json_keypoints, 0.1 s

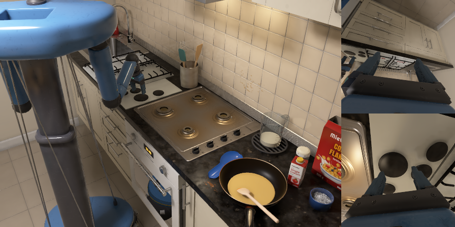R 445 -355 59, 11 -10 -99, 63 77 -1, 72. L 464 224 198, 45 -42 -79, 73 68 5, 94. Base. Camera -1376 -499 1066, 84 -2 -55, -4 -100 -2
{"right": {"points": [432.1, -343.2, 177.8, 416.1, -390.8, 59.6, 474.1, -319.9, 58.7]}, "left": {"points": [409.9, 274.6, 292.8, 505.4, 262.5, 201.2, 421.9, 185.2, 195.2]}, "base": [0.0, 0.0, 0.000]}

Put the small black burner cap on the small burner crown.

{"right": {"points": [457.4, -299.5, 178.7, 445.1, -346.7, 59.8, 498.1, -271.9, 60.0]}, "left": {"points": [409.8, 274.4, 292.8, 505.4, 262.3, 201.3, 421.8, 185.0, 195.3]}, "base": [0.1, -0.2, 0.000]}
